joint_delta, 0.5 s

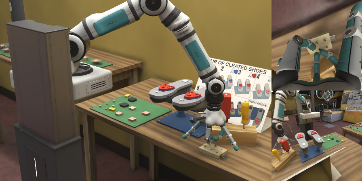R joints 49 56 93 0 31 -64, 423 -424 52, 0 0 -100, 97 25 0, 17, tips 0 -16 133, 110 -35 132, 10 13 133, -9 13 133, -113 -36 129. Torso joints 763. Base. Camera -800 -1197 809, 66 66 -35, 70 -71 -2

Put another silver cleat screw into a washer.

R500538482500481500501t500499500i504499496m500500500r500500500l500500500
